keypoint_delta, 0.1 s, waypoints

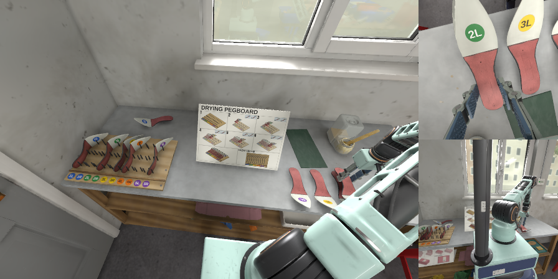R 629 698 381, 1 100 4, -100 1 6, 45. Base. Head 6 49. Camera 763, 0 75 66, 100 0 0

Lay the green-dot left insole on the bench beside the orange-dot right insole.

R500497502488500497511500495 B500500500 E499500
